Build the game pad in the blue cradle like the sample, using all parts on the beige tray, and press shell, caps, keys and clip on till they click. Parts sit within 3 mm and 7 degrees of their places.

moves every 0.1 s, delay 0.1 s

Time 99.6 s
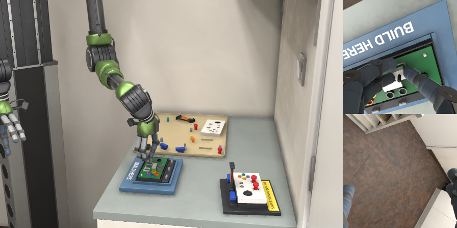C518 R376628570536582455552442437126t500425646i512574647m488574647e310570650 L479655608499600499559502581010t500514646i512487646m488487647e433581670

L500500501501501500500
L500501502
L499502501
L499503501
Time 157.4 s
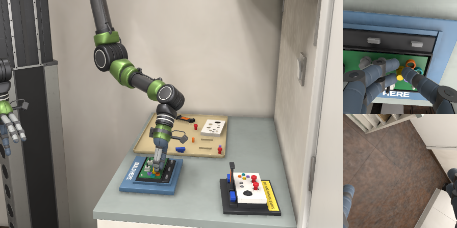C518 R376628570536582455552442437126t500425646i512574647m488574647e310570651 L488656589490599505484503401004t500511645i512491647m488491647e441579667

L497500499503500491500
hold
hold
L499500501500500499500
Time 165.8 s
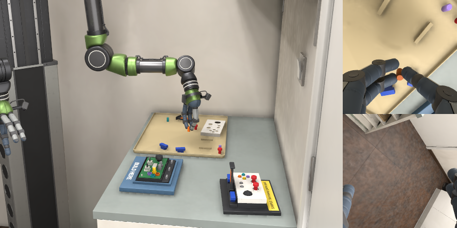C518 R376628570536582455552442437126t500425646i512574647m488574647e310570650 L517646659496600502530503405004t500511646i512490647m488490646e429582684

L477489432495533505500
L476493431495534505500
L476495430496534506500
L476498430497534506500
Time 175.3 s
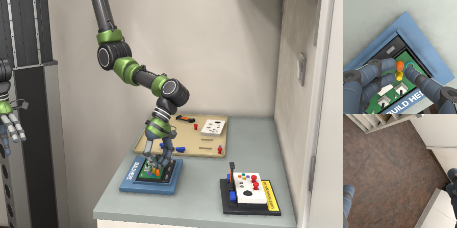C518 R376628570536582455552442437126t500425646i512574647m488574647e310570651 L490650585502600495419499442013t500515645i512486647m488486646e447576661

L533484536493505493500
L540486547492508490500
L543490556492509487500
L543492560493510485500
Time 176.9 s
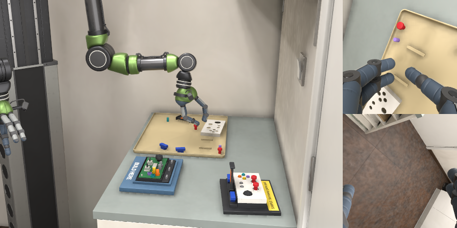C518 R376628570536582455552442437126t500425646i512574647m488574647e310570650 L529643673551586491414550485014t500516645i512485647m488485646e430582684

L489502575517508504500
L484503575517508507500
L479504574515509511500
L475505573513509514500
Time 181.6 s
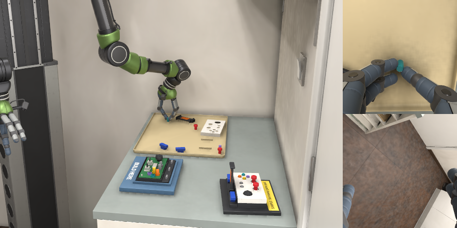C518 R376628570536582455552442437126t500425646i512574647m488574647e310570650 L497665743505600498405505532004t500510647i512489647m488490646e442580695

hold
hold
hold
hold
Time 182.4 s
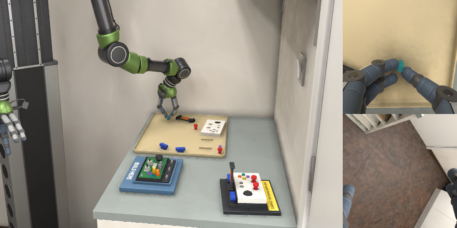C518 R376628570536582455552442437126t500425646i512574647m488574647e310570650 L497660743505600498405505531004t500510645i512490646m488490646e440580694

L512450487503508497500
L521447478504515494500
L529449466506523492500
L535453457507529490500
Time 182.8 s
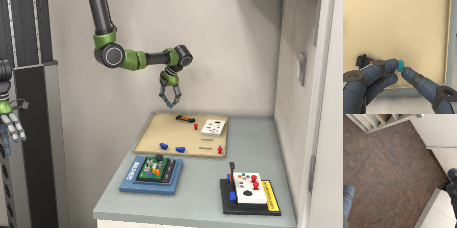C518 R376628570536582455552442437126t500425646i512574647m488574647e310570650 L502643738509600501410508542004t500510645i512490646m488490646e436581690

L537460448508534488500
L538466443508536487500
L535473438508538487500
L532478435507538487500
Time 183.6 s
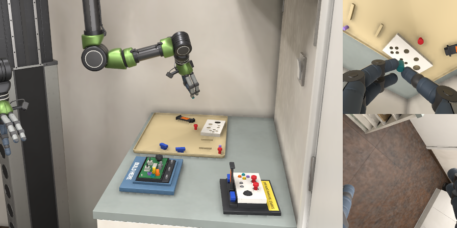C518 R376628570536582455552442437126t500425646i512574647m488574647e310570650 L525623696537593497477512596003t500510645i512490646m488490646e423582685

L510494425503539492500
L506496424503539494500
L501498424503539495500
L497499424502538497500
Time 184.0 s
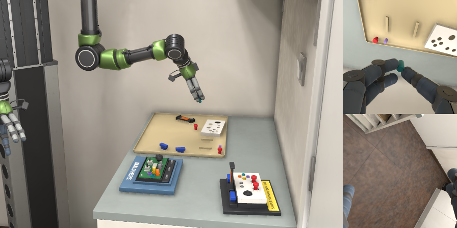C518 R376628570536582455552442437126t500425646i512574647m488574647e310570650 L529621670541590483523508597003t500510645i512490646m488490646e420582686

L492502425502538498500
L488503425502537500500
L483506426503537501500
L479508427503537503500
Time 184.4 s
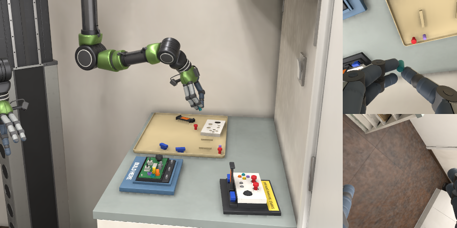C518 R376628570536582455552442437126t500425646i512574647m488574647e310570650 L525621643532590470563504578003t500510645i512490646m488490646e422582687

L475510429504537504500
L471511430504536505500
L467514433504535506500
L464517435504535506500
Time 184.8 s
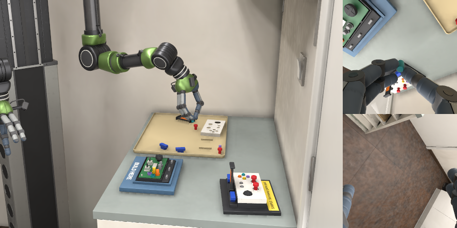C518 R376628570536582455552442437126t500425646i512574647m488574647e310570650 L516625619513593465590504544003t500510645i512490646m488490646e427582683

L460521438505534507500
L458524441505533507500
L456529445506531508500
L456534451506528508500
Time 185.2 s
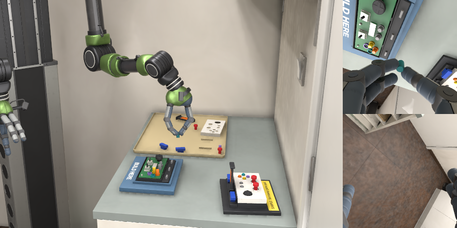C518 R376628570536582455552442437126t500425646i512574647m488574647e310570650 L502632598493595471599509506003t500510645i512490646m488490646e432581677

L460540459505524507500
L465544468503519505500
L476543479502512503500
L485537488501507502500
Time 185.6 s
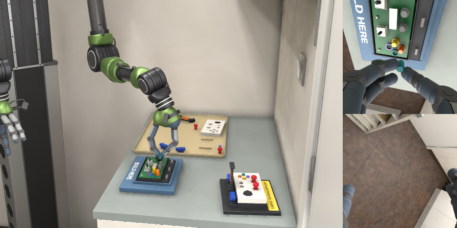C518 R376629570536582455552442437126t500425646i512574647m488574647e310570650 L488646584479596481596517479003t500510645i512490646m488490646e435580669

L493524496
hold
hold
L499500501
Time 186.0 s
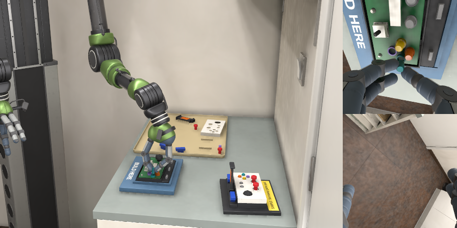C518 R376628570536582455552442437126t500425646i512574647m488574647e310570650 L485654582477596482595518475003t500510645i512490646m488490646e436580668

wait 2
L499500501
hold
L499502502
L499502501
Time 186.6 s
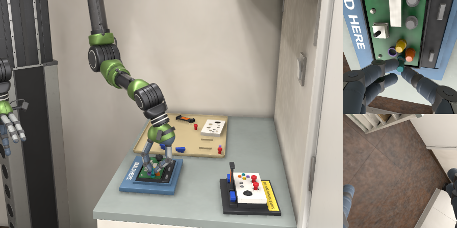C518 R376628570536582455552442437126t500425646i512574647m488574647e310570650 L485654582477596482595518476003t500510645i512490646m488490646e436580668

L499502501
L499501501
L500501502
hold
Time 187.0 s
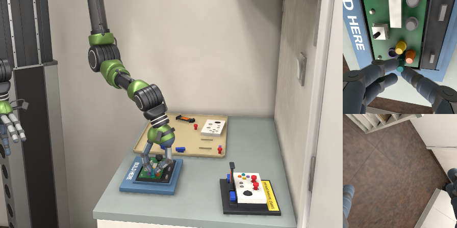C518 R376628570536582455552442437126t500425646i512574647m488574647e310570650 L485655582477596482595518476003t500510645i512490646m488490646e436580668

L499501501505500496500
L497501498509500491500
L496501496512500488500
L496501496513500488500
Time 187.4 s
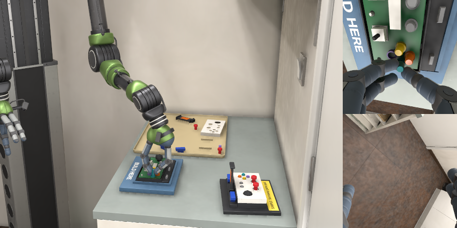C518 R376628570536582455552442437126t500425646i512574647m488574647e310570650 L485656582483598488596514477003t500510645i512490646m488490646e436579665

L497501497510500490500
L497500498507500493500
hold
hold
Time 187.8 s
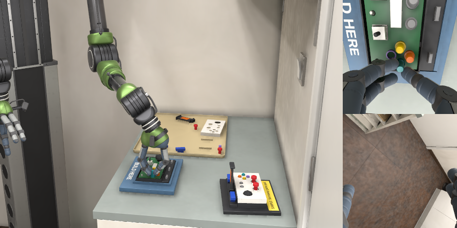C518 R376629570536582455552442437126t500425646i512574647m488574647e310570650 L484656581494600499597505478003t500510645i512490646m488490646e436579661

hold
hold
hold
hold
Lt500501500i500501500
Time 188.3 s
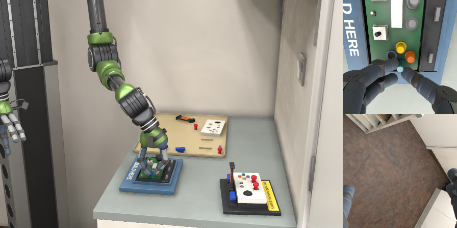C518 R376628570536582455552442437126t500425646i512574647m488574647e310570650 L484656581495600500597505478003t500510645i512490646m488490646e436579661

Lt500501500i500501500
Li500499500m500499500
Lt500501500i500498500m500497500
Lt500502500i500497500m500496500
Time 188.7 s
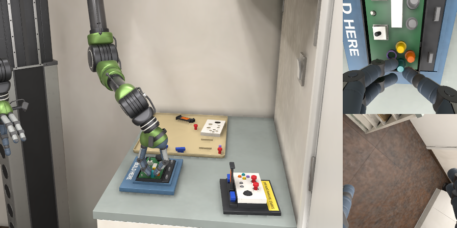C518 R376628570536582455552442437126t500425646i512574647m488574647e310570650 L484656581495600500597505478006t500512646i512488647m488490646e436579661

Lm500497500
Lt500502500
hold
Lt500501500
Lt500501500m500499501
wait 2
L500499501
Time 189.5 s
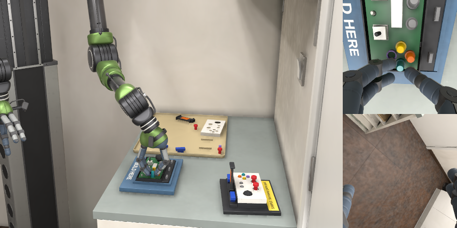C518 R376628570536582455552442437126t500425646i512574647m488574647e310570650 L484656581495600500597505478013t500515646i512486647m488486647e436579661

L500496501
L500491501
L500484501
L500480501
L500484501
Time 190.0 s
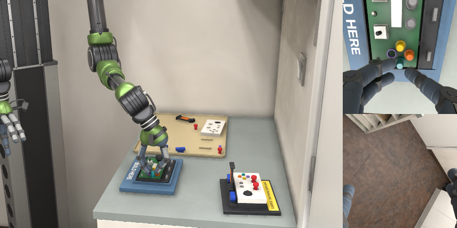C518 R376629570536582455552442437126t500425646i512574647m488574647e310570650 L484653581495600500597505478013t500515646i512486647m488486647e435579662

hold
hold
hold
L508493512500496500500t500501500i500499500m500499500
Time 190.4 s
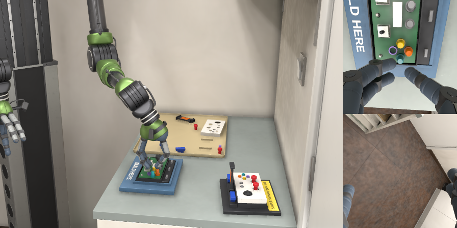C518 R376628570536582455552442437126t500425646i512574647m488574647e310570650 L484650581495600500597505478013t500515646i512486647m488486647e435579663

L518488524500492500500
L530486539500486500500
L537488548500483500500
L543492556501480500500
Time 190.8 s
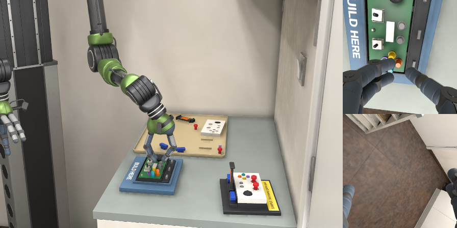C518 R376628570536582455552442437126t500425646i512574647m488574647e310570650 L493646592495600499599505491014t500516646i512485647m488485647e435580668

L546495559501478500500
L547497560501477500500
L547499561501477499500
L547500561501477499500
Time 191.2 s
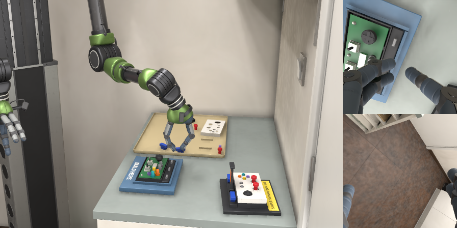C518 R376628570536582455552442437126t500425646i512574647m488574647e310570650 L510645612494600498598506518014t500516646i512485647m488485647e437581672

L547502561501477499500
L547503560501477499500
L547505560501477500500
L547508560501477500500
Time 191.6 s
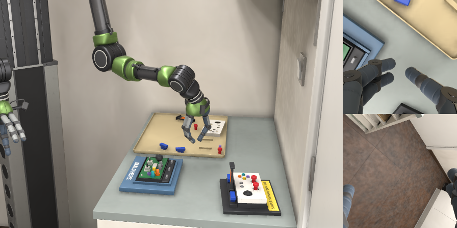C518 R376628570536582455552442437126t500425646i512574647m488574647e310570650 L526646632495600497590506544014t500516646i512485647m488485647e442580673

L546510559501478499500
L543514555501479499500
L538516549501482499500
L529520538500486500500
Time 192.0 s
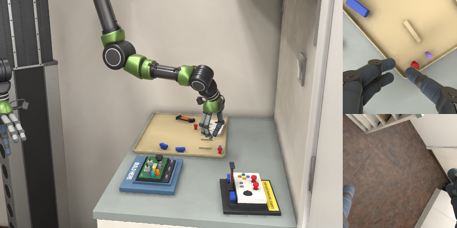C518 R376628570536582455552442437126t500425646i512574647m488574647e310570650 L542651651496600497576505565014t500516646i512485647m488485647e453577673

L520521527500491499500
L510515515
L503507506501498499500
L500501502
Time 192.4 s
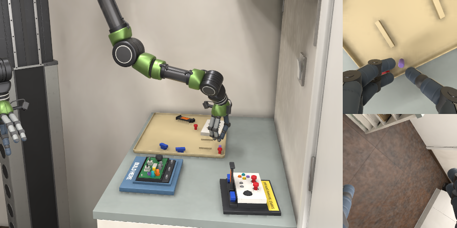C518 R377628570536582455552442437126t500425646i512574647m488574647e310570650 L548657658496600496570505571014t500516646i512485647m488485647e459575674

hold
hold
hold
L498501501
L497504502
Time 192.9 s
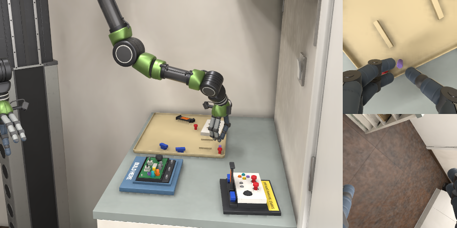C518 R376628570536582455552442437126t500425646i512574647m488574647e310570650 L548657658497600497570505571014t500516646i512485647m488485647e459575673

L496507502
L497510501
L498512500
L499513499
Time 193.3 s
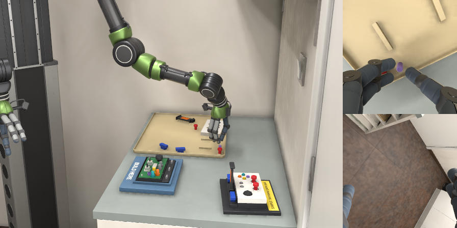C518 R376628570536582455552442437126t500425646i512574647m488574647e310570650 L547660658497600497570505571014t500516646i512485647m488485647e459575673

L498512499
L499510500
hold
hold
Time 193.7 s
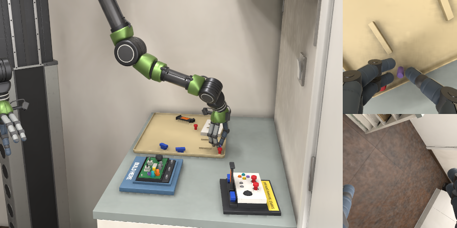C518 R377628570536582455552442437126t500425646i512574647m488574647e310570650 L547664658496600497570505571014t500516646i512485647m488485647e461574673

hold
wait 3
L498499500
hold
hold
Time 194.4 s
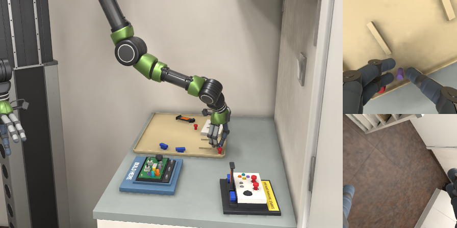C518 R377628570536582455552442437126t500425646i512574647m488574647e310570650 L547664658497600497570505571014t500516646i512485647m488485647e461574673

hold
Lt500494500i500505500m500506500
hold
Lt500495500
hold
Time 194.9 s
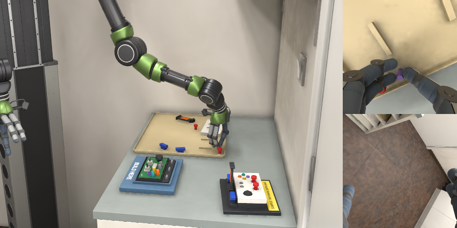C518 R376628570536582455552442437126t500425646i512574647m488574647e310570650 L547664658497600497570505571006t500512646i512489647m488489647e461574673

Lm500503498
Lt500498499m500504498
Lt500497498m500504497
Lt500496498m500505498
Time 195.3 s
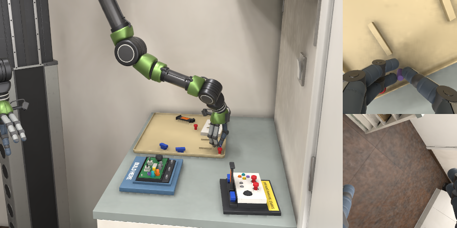C518 R376628570536582455552442437126t500425646i512574647m488574647e310570650 L547664658497600497570505571004t500511646i512490647m488490647e461574673

Lt500496498
hold
hold
L499487501
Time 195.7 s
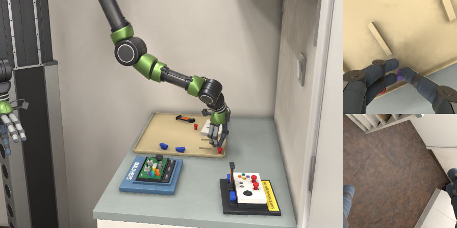C518 R376628570536582455552442437126t500425646i512574647m488574647e310570650 L547664658497600497570505571003t500510645i512490647m488490646e461574673

L498475500
L496463498
L492456493
L483451484499499499500
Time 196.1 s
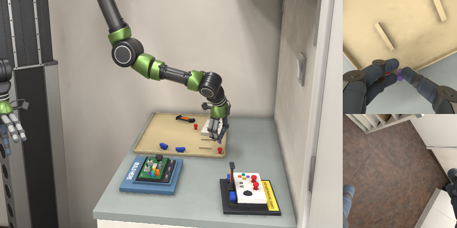C518 R377628570536582455552442437126t500425646i512574647m488574647e310570650 L546654657497600497570504571003t500510645i512490647m488490646e456576674

L473448473499498497500
L462453462499497496500
L454459454499497495500
L449468448499496495500
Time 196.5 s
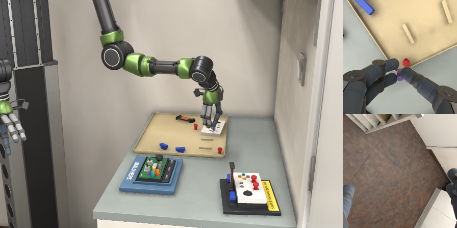C518 R376628570536582455552442437126t500425646i512574647m488574647e310570650 L535638646502600496568502573003t500510645i512490647m488490646e445579675

L447476445499496495500
L445484443499496494500
L444490443499496494500
L444496442499495494500
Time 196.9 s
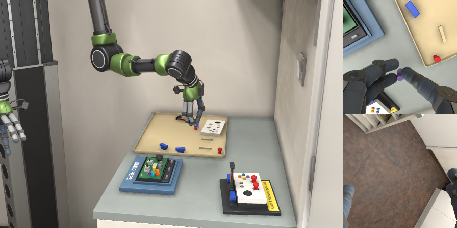C518 R376628570536582455552442437126t500425646i512574647m488574647e310570650 L517631627510599495565498576003t500510645i512490647m488490646e436581674

L443501442499495494500
L444508442499496494500
L445513443499496494500
L446521445499496494500
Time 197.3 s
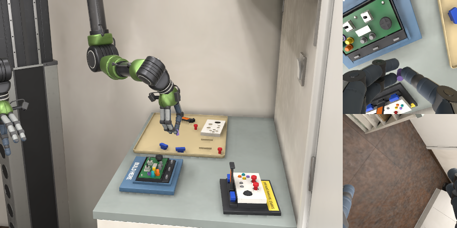C518 R376628570536582455552442437126t500425646i512574647m488574647e310570650 L498632608517598495560493580003t500510645i512490647m488490646e434581671

L448528447499496495500
L455537454500497496500
L463542463500497497500
L475543476500498498500
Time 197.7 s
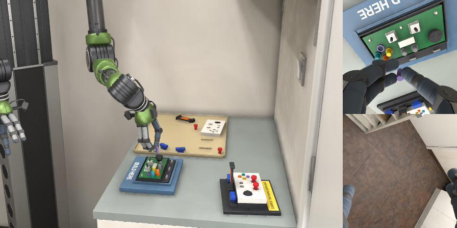C518 R376628570536582455552442437126t500425646i512574647m488574647e310570650 L482644591524597496556490582003t500510645i512490647m488490646e433578660

L485538486499499499500
L493525495
hold
L499503501
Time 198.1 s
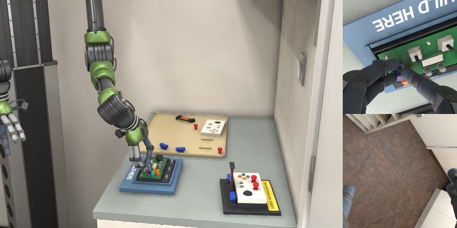C518 R376629570536582455552442437126t500425646i512574647m488574647e310570650 L478654588525597496555489583003t500510645i512490647m488490646e433577655

hold
hold
hold
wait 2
L501499501
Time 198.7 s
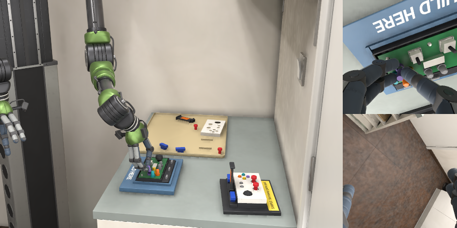C518 R376629570536582455552442437126t500425646i512574647m488574647e310570650 L478654587524597496555490583003t500510645i512490647m488490646e433577655

hold
hold
hold
L499502501500500499500
L499504501
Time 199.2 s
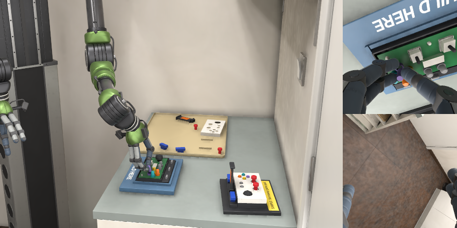C518 R376628570536582455552442437126t500425646i512574647m488574647e310570650 L479654587524597496555490583003t500510645i512490647m488490646e433577655

L499504501
L499502501
L498501501
L498501501500500501500
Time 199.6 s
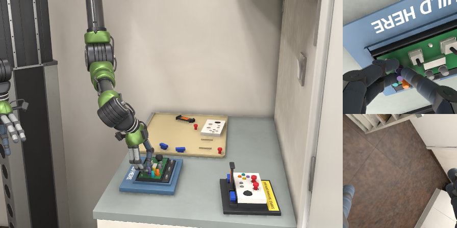C518 R376629570536582455552442437126t500425646i512574647m488574647e310570650 L478656588525597496555489583003t500510645i512490647m488490646e433577655

L500500501500500506500
L503499501500500513500
L505498501500500517500
L505499500500500518500
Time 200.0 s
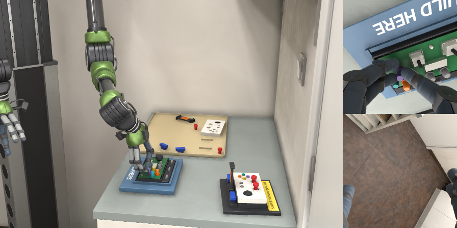C518 R376628570536582455552442437126t500425646i512574647m488574647e310570650 L478656588516599496556494583003t500510645i512490647m488490646e435576654

L504500501500500514500
L503500501500500510500
hold
hold
